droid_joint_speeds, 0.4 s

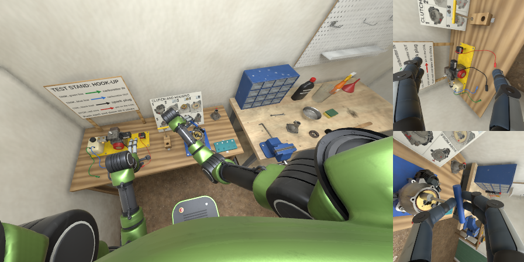R joints -29 24 78 -14 -101 83, 621 -86 1102, 43 -69 -58, 32 -49 81, 8, tips 0 -12 144, 12 13 146, -12 14 146. L joints 4 -18 136 0 -108 0, 447 248 1146, 76 5 -64, -64 -5 -76, 126, tips 0 75 145, 12 -74 147, -12 -74 147. Torso joints 842. Base. Head -12 58. Camera 100 -12 1834, 52 -11 -85, -21 -98 0

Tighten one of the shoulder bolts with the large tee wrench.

[0.00, 0.04, -0.07, 0.00, 0.00, 0.12, 0.87, 0.000, -0.026, 0.006, 0.000, 0.028, 0.006, 0.000, 0.027, 0.006, 0.01, -0.01, 0.00, 0.00, 0.00, -0.01, 0.00, 0.000, 0.000, 0.000, 0.000, 0.000, 0.000, 0.000, 0.000, 0.000, 0.000, 0.000, 0.000, 0.000, 0.00, 0.00]
